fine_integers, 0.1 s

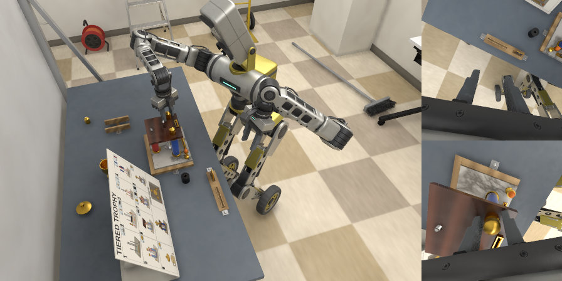R 355 -147 167, 0 0 -100, -100 -5 0, 34. L 333 287 293, 28 -9 -95, -29 -96 0, 42. Base. Camera 943 733 1106, -47 -49 -73, -69 72 -4
35523,-14707,16749,22720,-21687,64,3442,33347,28742,29309,30296,-4559,4616,4197,0,0,0

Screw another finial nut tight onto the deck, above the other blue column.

35508,-14720,16731,26634,-16669,59,3442,33368,28719,29302,30297,-4558,4615,4197,-1,2,-1
